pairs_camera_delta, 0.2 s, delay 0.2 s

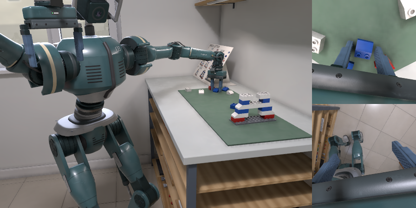R -246 -113 608, 4 95 31, -69 25 -68, 110. L 386 -94 1551, 3 96 29, -71 -18 68, 45. Base. Camera 1266, -4 -95 -31

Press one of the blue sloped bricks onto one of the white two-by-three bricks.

R: position x=+0 y=+0 z=+0 | L: position x=+0 y=+0 z=+0 rotation rx=+0.0 ry=+0.0 rz=-0.1 grip=-40 | base forward=+0 left=+0 turn_left=+0.0
